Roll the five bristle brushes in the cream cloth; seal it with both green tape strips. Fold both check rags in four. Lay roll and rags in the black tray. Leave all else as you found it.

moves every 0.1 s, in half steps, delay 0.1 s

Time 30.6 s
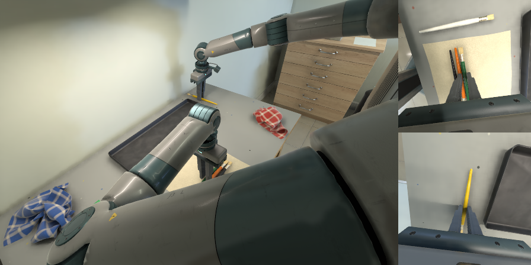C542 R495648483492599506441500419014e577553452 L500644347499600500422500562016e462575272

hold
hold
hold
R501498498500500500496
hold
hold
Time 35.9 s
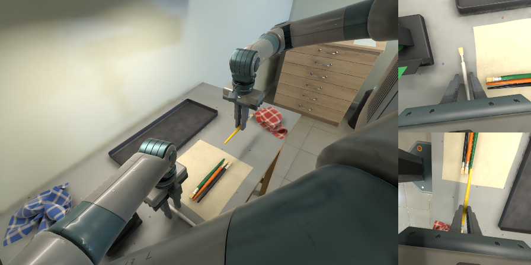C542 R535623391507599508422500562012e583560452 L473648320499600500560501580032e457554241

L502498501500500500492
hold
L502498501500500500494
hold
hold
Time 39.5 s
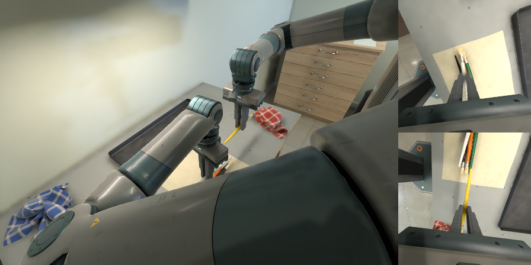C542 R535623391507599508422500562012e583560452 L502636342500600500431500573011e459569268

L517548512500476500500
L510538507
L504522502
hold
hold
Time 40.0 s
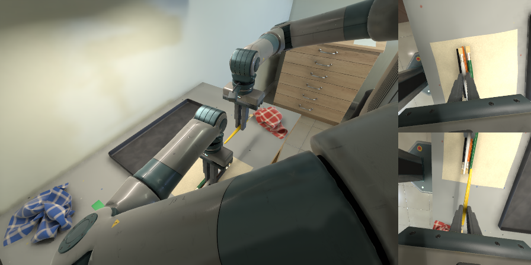C542 R535623391507599508422500562012e583560452 L504644344500600500422500562011e463576270

hold
L503498499500500500503
hold
L503500499
hold
L500500500500500500504
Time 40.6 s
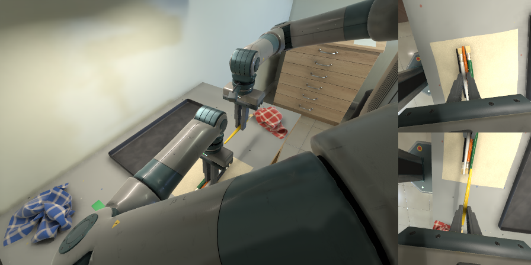C542 R535623391507599508422500562012e583560452 L504644344500600500422500562014e463577270

hold
hold
hold
R495500491e488494497 L502490496
R488500482e475490492 L501478494
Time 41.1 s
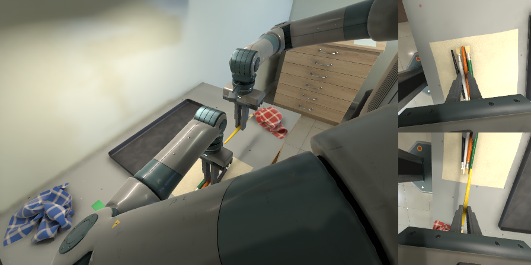C542 R535623391507599508422500562012e583560452 L504644344500600500422500562018e463577270

R473502462e455496478 L496460483500500500505
R460504446e439504465 L490446467500500500504
R446506429e420506448 L481442444
R439506419e408486445 L472446423
R432504414e405482437 L468458408
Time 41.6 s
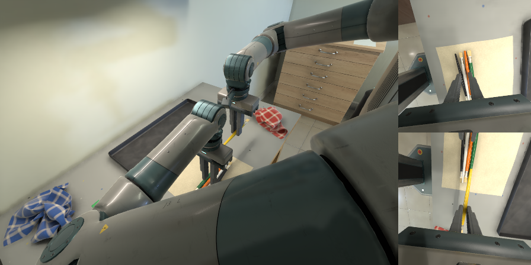C542 R529624383507599508422501562012e573559446 L503636339500600500422500562022e461572266

R433506412e410490431 L467468401500498500504
R433508412 L467476399
R434514415 L466482398500500500503
R439528419 L466486398
R444542428 L467490401
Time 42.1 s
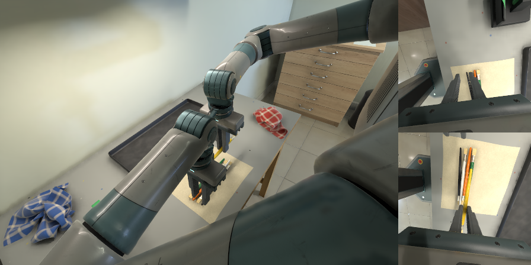C542 R514626363507599508422501562012e554558430 L495629318500600501421499562028e459562242

R458558445 L470494409
R472564464 L472494418
R486558481 L480496439
R496540494 L487496460498500499504
R501522498 L495498481
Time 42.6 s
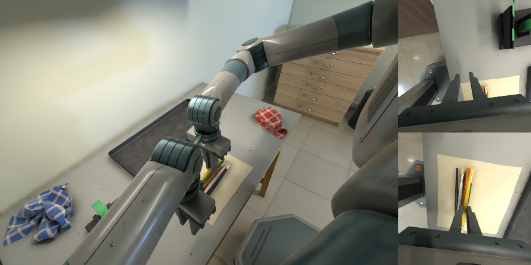C542 R505638352507599508422501562012e547565418 L488628299500600501422499562028e465551218

L499498491500500500497
hold
L502498496
hold
hold
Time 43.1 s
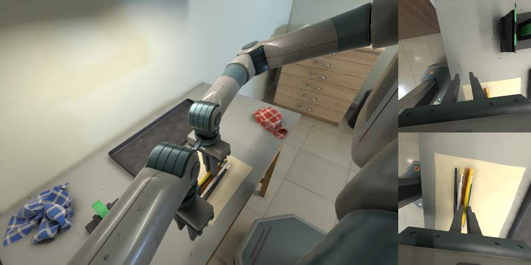C542 R505641352507599508422500562012e547566417 L488628297500600500422500563029e466549215

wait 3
R502498496
hold
hold
R502500496 L495506502
R502502496 L489516510
R502504496 L484530522
R501508498 L479538533
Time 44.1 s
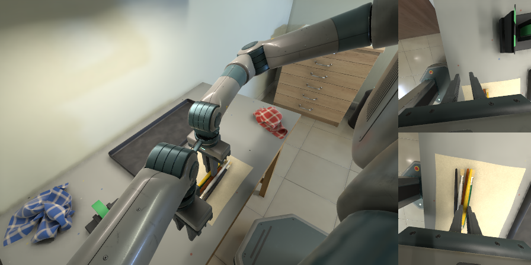C542 R505641351507599508422500562012e547566416 L487629297500600500422500562029e466550215

R501510503 L475542542
R503510503 L475540542499500502500
R504508502 L480534535
L485526524
L492516514
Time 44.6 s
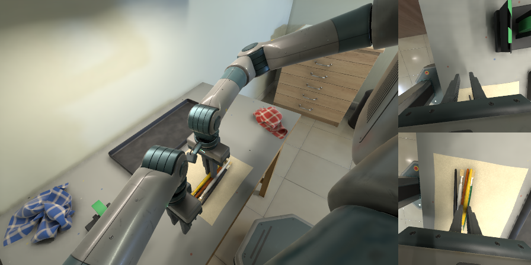C542 R505644351507599508422500562012e547567416 L482638304500600500422500562029e464556223

R503500499
hold
hold
hold
hold
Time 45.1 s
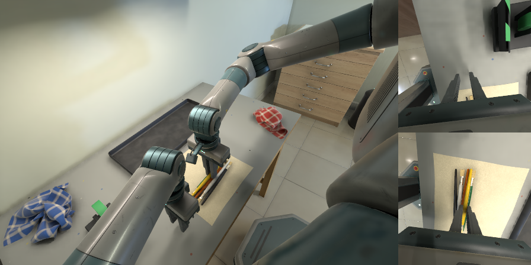C542 R505644351507599508422500562012e547568416 L480640306500600500422500562029e464557225

hold
L504496502
hold
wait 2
R502498501500500500490
hold
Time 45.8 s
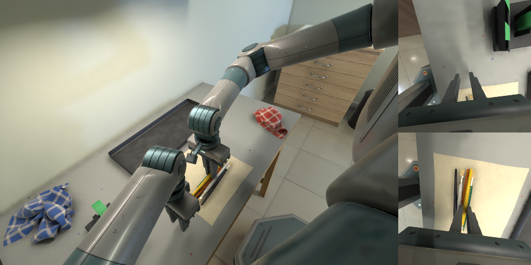C542 R505644351507599508422500562012e547568416 L480640306500600500422500562029e464557225

R502498501502500501514
R503498499502500501504
R503498499499500502496
hold
hold
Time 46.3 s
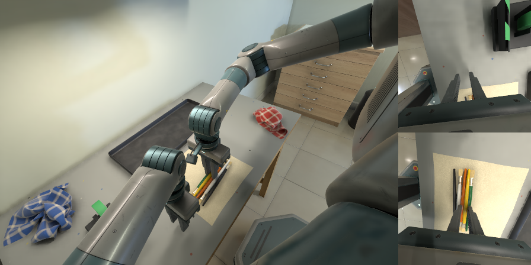C542 R505644351506599508422500562019e547568416 L480640306500600500422500562029e464557225

R504498502500500500500
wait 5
R504498502
R503498503
hold
hold
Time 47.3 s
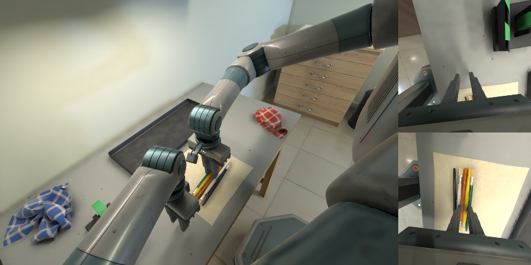C542 R505644351506599508422500562019e548568416 L480640306500600500422500562029e464557225

hold
R504488500 L511496505
R511474500500500500504 L522494509
R530456502499500502500 L542492518e491510531
R552450505497500503500 L559490525e490520544
R577458507494500504500 L571488533
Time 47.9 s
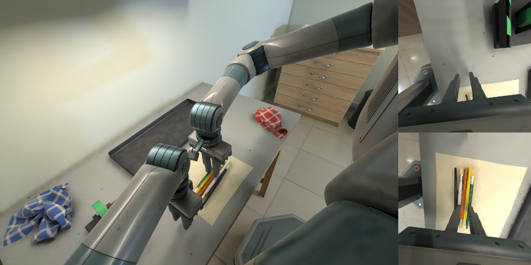C542 R507641352506600508422500562023e548566418 L483640308500600500422500562029e463558227

R594474510493500506503 L578488536
R603494509493500506500 L581492535
R603512509493500506500 L580500532
R591534506494500504500 L569520527
R576548505494500504500 L554536521
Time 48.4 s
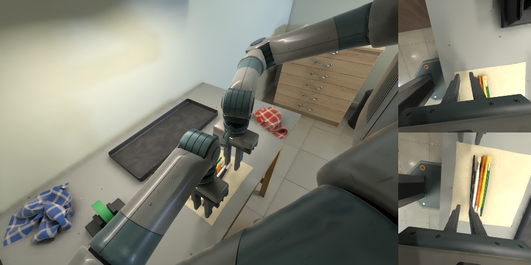C542 R525636354501600503422499562026e558568429 L499638315500600500422499562029e462567240

R551550502 L534542512
R527542503497500501505 L517534505
R511526500 L506520501
R504512502500500500497
hold
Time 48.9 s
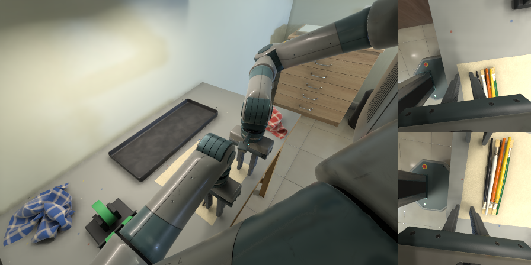C542 R536645355499600500422499562031e567575433 L506645318500600500422500562029e464574245

hold
R503498499
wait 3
R502502501 L502502501
R499506502 L502506501
R499510502 L502510501
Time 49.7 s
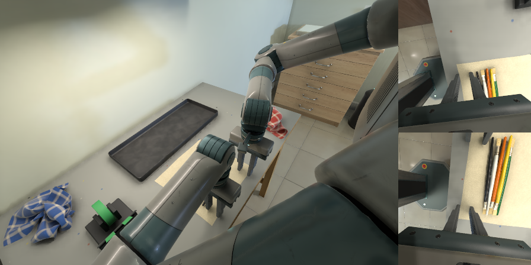C542 R536646355500600500422499562028e567575433 L506646318500600500422500562029e464574245

R499510502 L502510501
hold
L504502500
R502500501
hold
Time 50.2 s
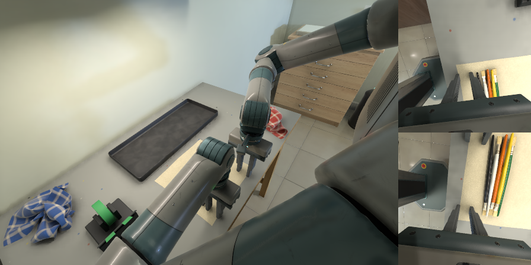C542 R535648355500600500422499562028e568576433 L506648318500600500422500562029e465575245

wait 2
R503500499 L502500501
R503502499 L502502501
hold
R502504501 L502502501498500499497
L502502501500500500496
R502504501498500499494 L502502501500500500497
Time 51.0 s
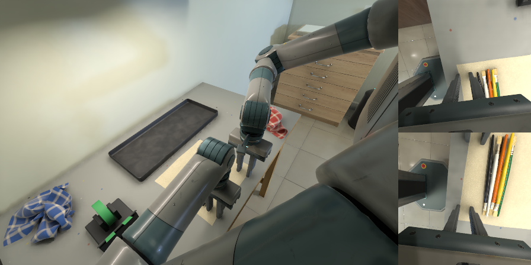C542 R535648355500600500422499562028e568576433 L506648318500600500422500562026e465575245

R502502501
R502502501500500500500
hold
R502504501502500501497 L500502500500500500496
R502504501500500500508
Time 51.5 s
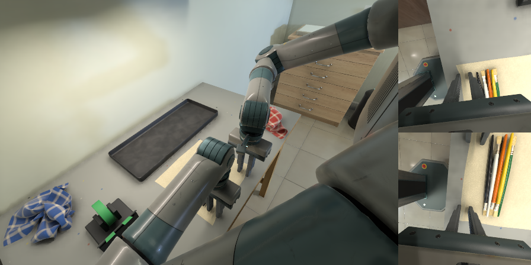C542 R535648355500600500422500562019e568576433 L506648318500600500422500562020e465575245

R502504501500500500497 L500502500499500502496
R502502501
hold
hold
R502504501500500500495 L502502501500498500497
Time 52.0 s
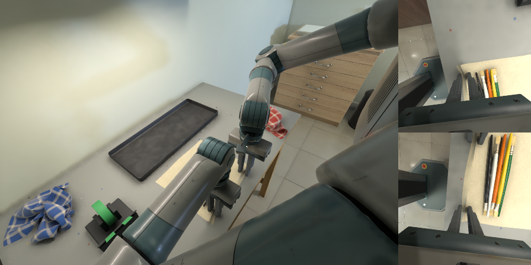C542 R535648355500600500422500562017e568576433 L506648318500600500422500562016e465575245

hold
R504504502500500500497 L503502499500500500496
hold
R504504502500500500497 L501502498500500500497
hold
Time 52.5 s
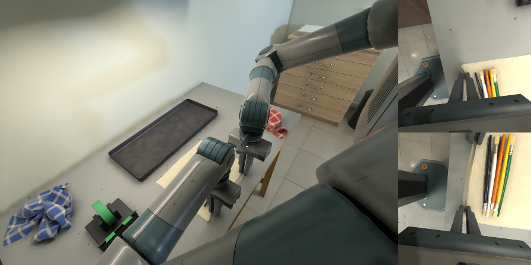C542 R535648355500600500422500562004e568576433 L506648318500600500422500562004e465575245

hold
hold
L502504501499500502495
hold
hold
L503502499500500500500
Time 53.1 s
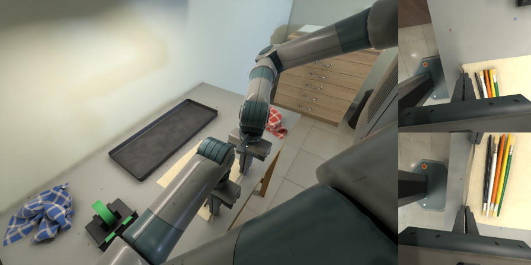C542 R535648355500600500422500562004e568576433 L506648318500600500422500562002e465575245

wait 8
L503504499
hold
hold
L503502499
hold
hold
hold
hold
hold
hold
L503504499
hold
hold
L503502499
hold
hold
hold
hold
L503504499
hold
hold
L503502499
hold
hold
hold
hold
hold
L503504499
hold
hold
L503502499
hold
hold
hold
hold
hold
L503504499
hold
hold
L503502499
hold
hold
R504502502 L502500501
R502498501 L500496500
R502492501500500500495 L500490500498500499500
R501484503 L499482502
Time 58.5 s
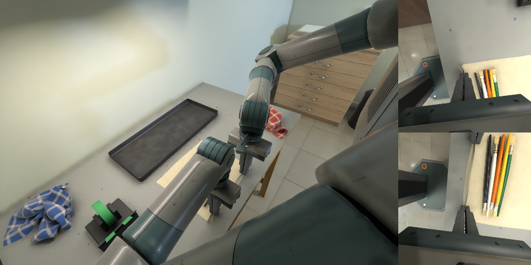C542 R535648355500600500422500562002e568576433 L506648318500600500422500562002e465575245

R498476504499500497500 L496474505497500497500
R495472507497500497500 L495472507495500496500
R490474509494500493500 L490474509494500493500
R488476512493500491500 L488478512492500492500
R485480515491500490500 L486480513491500490500
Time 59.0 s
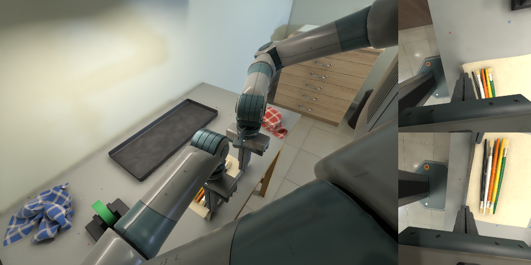C542 R534643356503600498422504562002e567573434 L504643319503600497422504562002e463573247

R485482515491500490500 L485482515491500490500
R484486517491500490500 L483486514492500488500
R483488514490500487500 L483488514490500487500
R482492516490500487500 L482490516490500487500
R482494516488500486500 L481492518488500486500
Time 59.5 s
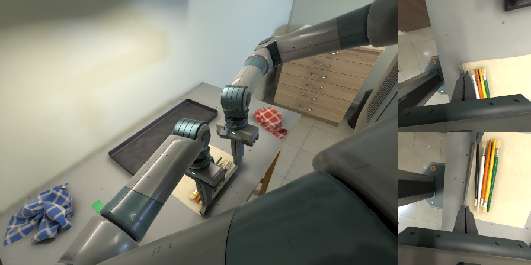C542 R530640360512599491423515562002e567569437 L500640323512599491423515561002e461569250

R482496516488500486500 L482496516488500486500
R482496516488500486500 L482496516488500486500
R482498516488500486500 L482498516488500486500
R482498516488500486500 L482498516488500486500
R482500516488500486500 L482500516488500486500
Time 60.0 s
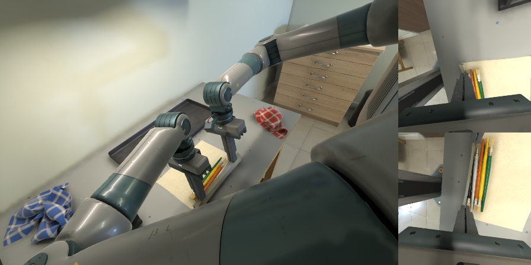C542 R525639363523596483425528560002e567568437 L496639326523596482425529559002e459568256

R482502516488500486500 L482502516488500486500
R482504516490500487500 L480502515488500488500
R482504516490500487500 L482504516490500489500
R482504516490500487500 L482504516490500489500
R482504516490500489500 L482504516491500490500
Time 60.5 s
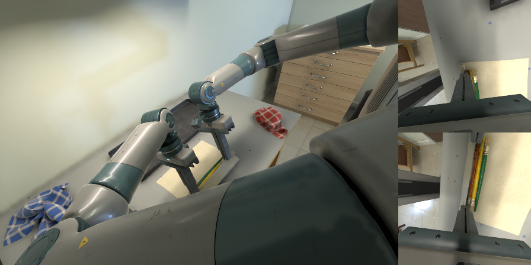C542 R520640366533591475429541557002e565568436 L491640330533591474429542556002e459568263

R483504514491500490500 L483504514491500490500
R486504513494500493500 L486504513495500491500
R490504509496500494500 L490502509496500494500
R495502507 L493502506497500497500
hold
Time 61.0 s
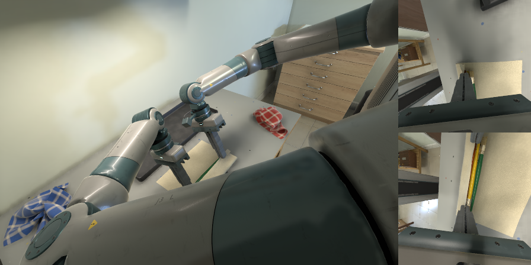C542 R517641369539587470432549554002e562569433 L487641332539587470432549554002e459569269

hold
L502498501
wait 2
R498500504497500497500 L501498503498500499500
R496500505 L498498504497500497500
R495500507495500496500 L496498505495500496500
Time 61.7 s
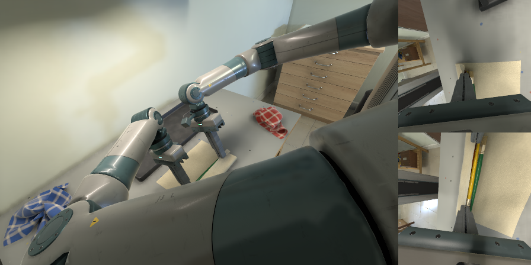C542 R516641370540587470432550554002e562569433 L487641333540586469432550554002e459569270

R495500507497500497500 L495500507
R498498504497500497500
R499498502 L499498502498500499500
R502498501 L501498498
hold
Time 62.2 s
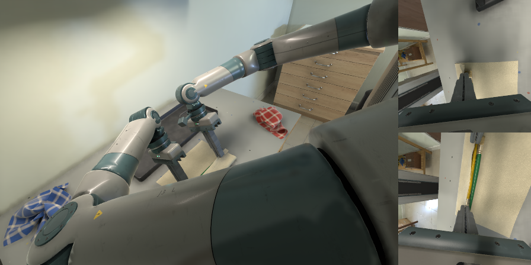C542 R515642371542585468434553553002e561569431 L486642334542585468433553553002e459569272

hold
hold
hold
R502498501500500500514 L502498501500500500515
R502496501500500500511 L502496501500500500511
hold
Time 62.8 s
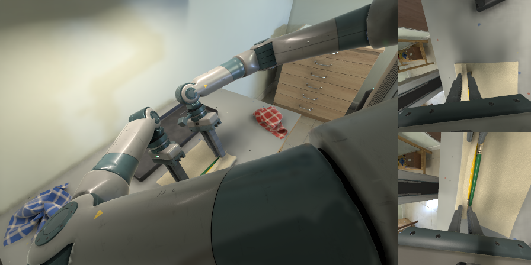C542 R515642371542585468434553553014e561569431 L486642334542585467434553552015e459569272

R502496501500500500505 L502494501500500500505
R502496501 L502494501
hold
hold
R503496499
hold
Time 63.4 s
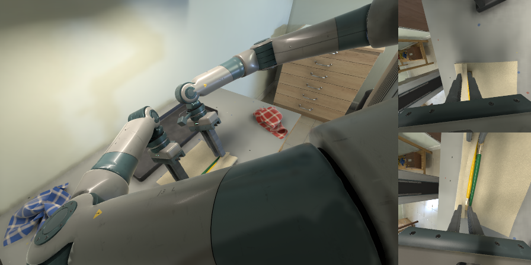C542 R515641371542585468434553553018e561569432 L486641334542585467434553552018e459569272

hold
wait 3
R498494504499500502505 L498492504502500501505
R492488508 L492486508
R483480514503500503500 L486478513503502503500
R479476519504500506503 L479476519504502506503
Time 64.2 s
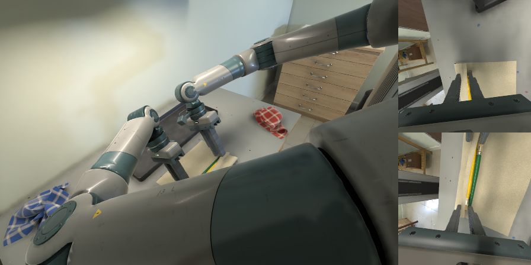C542 R514640371542585468434553553023e560568432 L485640335542585468434553553023e459569272

R473474523507500509500 L474474524507500509500e491476511
R472474525508500512500 L472474525510500511500
R475478522510500513500 L475478522510500511500
R482484516509500510500 L480484515509500510500
R490490509506500507500 L489490510505500509500
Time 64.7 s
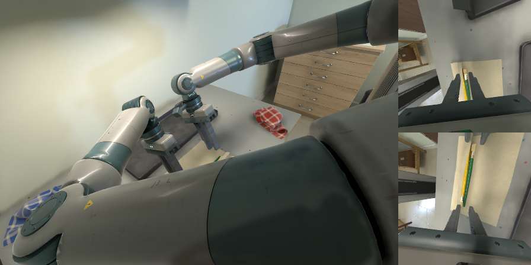C542 R508635376536589472430546555026e559563433 L479635339537589472431546556026e457564273

R496496505503500503505 L496494505502500505505
hold
L503498499500500500500
hold
hold
hold
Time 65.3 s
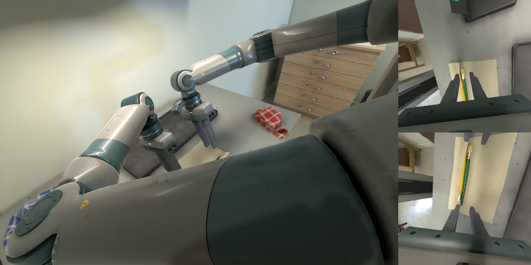C542 R506634377534591474429542556031e559562434 L478634340533591474429542557031e456563273

L506500492504500506494
R503498499500500500503 L512500481510500513486
L519502467518500523500
R503498499500500500496 L525502456523500527494
L528504451528500532500
L530506450527500533496
